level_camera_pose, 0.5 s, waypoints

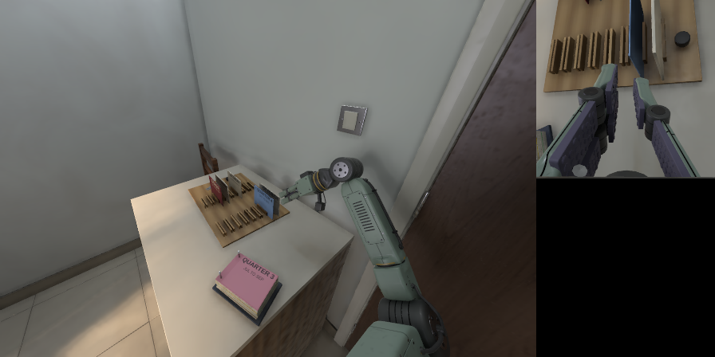R 69 394 540, -60 68 41, 76 32 57, 14. Base. Camera 552, 0 50 86, 100 0 0
R517598385440568541576532557014 B500500500

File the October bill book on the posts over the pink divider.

R516599395455566561581501558014
